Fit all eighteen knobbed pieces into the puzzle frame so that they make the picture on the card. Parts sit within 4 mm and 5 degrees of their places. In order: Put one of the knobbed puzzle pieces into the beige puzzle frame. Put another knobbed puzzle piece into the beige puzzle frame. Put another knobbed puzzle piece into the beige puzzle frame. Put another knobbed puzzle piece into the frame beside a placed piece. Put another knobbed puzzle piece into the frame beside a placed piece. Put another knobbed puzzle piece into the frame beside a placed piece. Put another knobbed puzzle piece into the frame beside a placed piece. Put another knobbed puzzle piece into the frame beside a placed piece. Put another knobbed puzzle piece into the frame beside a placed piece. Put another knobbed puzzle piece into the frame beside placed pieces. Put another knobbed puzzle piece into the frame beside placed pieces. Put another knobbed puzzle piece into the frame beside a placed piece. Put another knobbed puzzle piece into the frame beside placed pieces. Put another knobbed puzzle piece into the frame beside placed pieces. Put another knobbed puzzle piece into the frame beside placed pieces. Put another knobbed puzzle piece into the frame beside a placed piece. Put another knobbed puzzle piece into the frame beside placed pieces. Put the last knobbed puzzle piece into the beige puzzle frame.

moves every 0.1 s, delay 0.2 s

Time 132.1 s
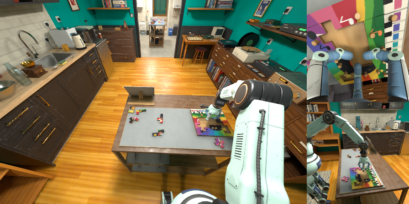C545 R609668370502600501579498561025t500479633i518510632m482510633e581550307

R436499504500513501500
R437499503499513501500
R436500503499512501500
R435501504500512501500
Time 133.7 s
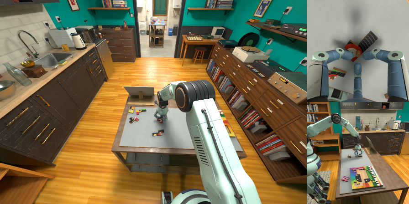C545 R519675377500600500600500505025t500479633i518510632m482510633e535555313

hold
hold
hold
R501507500t500506500i496498500m504498500
R501514500501500500500
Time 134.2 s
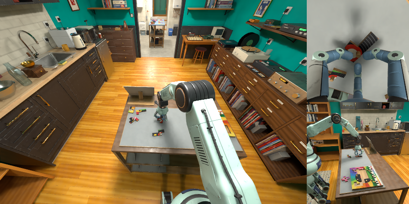C545 R519675377500600500600500505025t500479633i518510632m482510633e535555313

R501514500i496498500m504498500
R500509500t500504500i496498500m504497500
R500504500t500504500i496498500m504497500
Rt500504500i496498500m504497500
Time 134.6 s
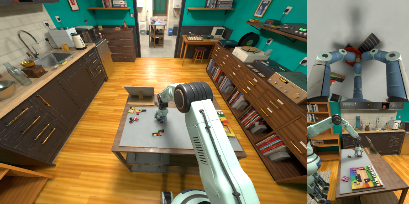C545 R520680377500600501600500505015t500486633i514508632m487508633e535558314

Rt500505500i496498500m505498500
R500498500t500500499i499500499m501500499
R500488500t500504496i494496495m507496495
R504477500500501500500t500508493i488493490m512493489
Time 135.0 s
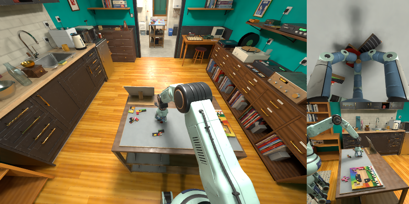C545 R520680377500600501600500505009t500489634i512507633m489506634e535558314

R520470498500507500500t500511491i485491487m515491486
R538470495500515499500t500511493i486492489m514492488
R551476494500520500500t500510493
R558483493499522500500
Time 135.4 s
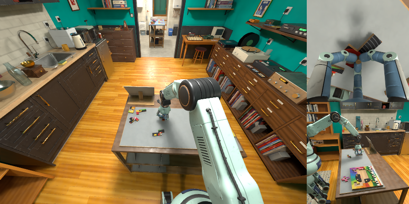C545 R528669376500600501600500494007t500489632i511506631m490505632e540549310

R561489493499523500500
R561492493499524499500
R560494493499524499500
R562495493500524500500
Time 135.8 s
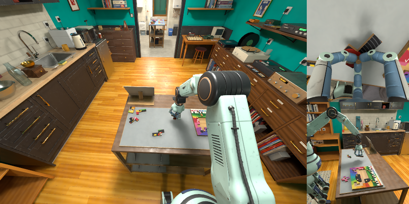C545 R554663372500600501592500460007t500490632i511506631m490505632e553542307

R561497493500523500500
R562498493500524499500
R562499493499524499500
R561501493499523500500
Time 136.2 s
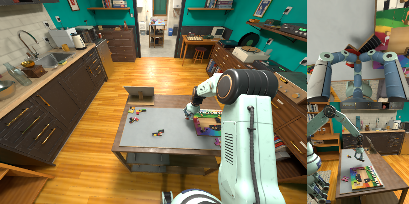C545 R581662369500600500571500430007t500490632i511506631m490505632e567541305

R561503493500524500500
R561503493500524499500
R561505493500523499500
R559508494500522499500
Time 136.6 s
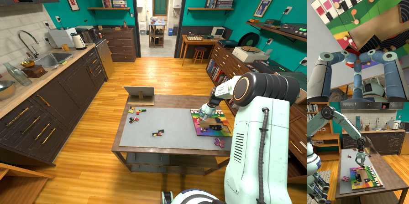C545 R608663365499600500542500409007t500490632i511506631m490505632e581544303

R551513495500520499500
R540517496500516499500
R522520497500508499500
R507520499
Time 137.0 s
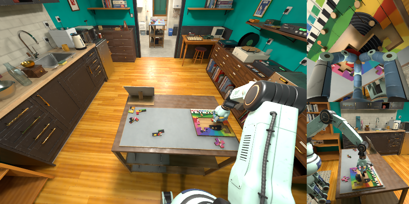C545 R630668362499600500514500401007t500490632i511506631m490505632e593553303

R500512500
R499505500500500500500
hold
hold
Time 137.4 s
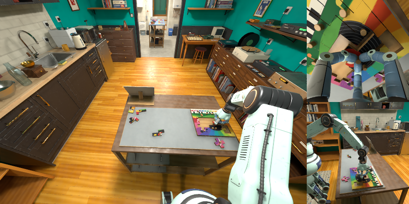C545 R632674362500600500512500401007t500490632i511506631m490505632e595557304

hold
R500502501
R500504502499500499500
R500506502498500499500
R500506501
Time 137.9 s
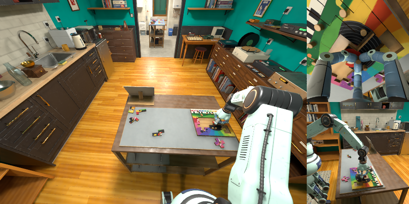C545 R632674362500600499512499401007t500490632i511506631m490505632e595558305

R500506500499500500500
R500505500
R500505500
R501505500
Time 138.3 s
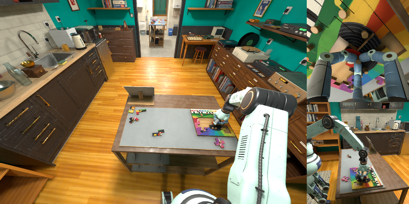C545 R632677363500600497512497401007t500490632i511506631m490505632e595560306

R501504500
R500503500
hold
hold
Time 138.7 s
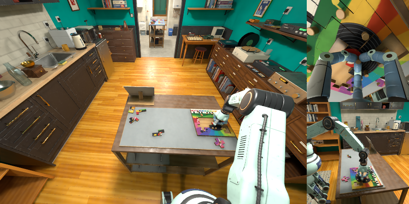C545 R632679363500600497512497401007t500490632i511506631m490505632e595561307

hold
Rt500505497i492496495m508495495
Rt500499500i499500500m501500500
Rt500498500i502501500m498501500
Rt500496500i504502500m496502500
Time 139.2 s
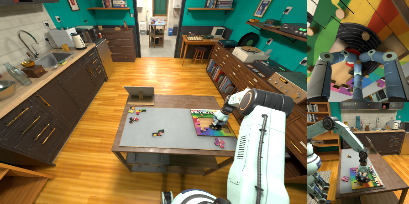C545 R632679363501600497512497401007t500489632i511506632m490505632e595561307

Rt500492500i507504499m493504499
Rt500492500i507504500m493504500
Ri504502501m495503501
Ri501501501m498502501
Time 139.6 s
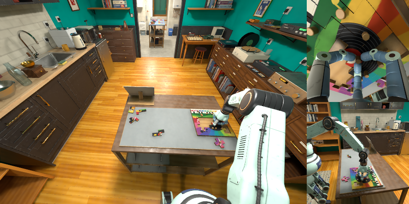C545 R632679363501600497512497401021t500482632i517509631m484509632e595561307

R500494500
R499482500t500500501
R487477497500492500500
R465480493500479500500
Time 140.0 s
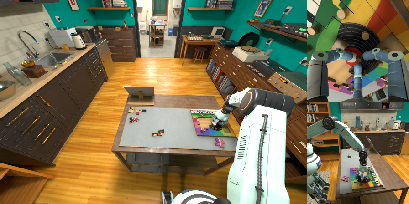C545 R632675363501600497512497401025t500479632i518510632m482510633e595559306

R448486491500470500500
R441491489500466501500
R440494488500465501500
R440496488500465501500
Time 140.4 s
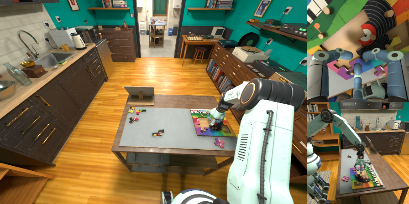C545 R612669359502600498550498413025t500479633i518510632m482510633e584546303

R439497488500464501500
R438498489500464501500
R439499489500465501500
R440500489499465501500
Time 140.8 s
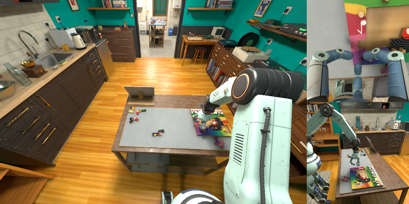C545 R585667355502600500588498452025t500479633i518510632m482510633e569537301

R440501489499464501500
R440501489500465501500
R440502489500465501500
R440503489499464502500
